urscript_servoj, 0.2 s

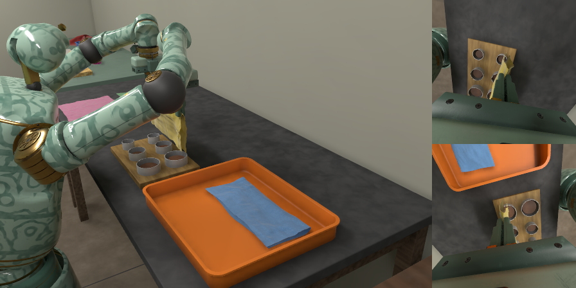R joints 140 30 -93 94 -107 124 -67, 537 -126 207, 0 0 -100, -100 2 0, 2. L joints 132 27 -83 90 -121 136 -76, 546 119 208, -2 0 -100, 100 -3 -2, 2. Torso joints 123. Base. Camera 90 -1150 606, 44 80 -41, 87 -50 -4
servoj([2.4376, 0.5215, -1.6197, 1.6387, -1.8703, 2.1623, -1.1624]) # right
rq_move(250) # right
servoj([2.3034, 0.4755, -1.4468, 1.5703, -2.1046, 2.3785, -1.3206]) # left
rq_move(250) # left
set_torso([0.123])
set_base([0.000, 0.000, 0.0000])

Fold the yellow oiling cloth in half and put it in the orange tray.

servoj([2.4370, 0.5213, -1.6199, 1.6377, -1.8702, 2.1619, -1.1633]) # right
rq_move(247) # right
servoj([2.3034, 0.4746, -1.4479, 1.5686, -2.1046, 2.3788, -1.3217]) # left
rq_move(247) # left
set_base([-0.003, -0.063, -0.0003])
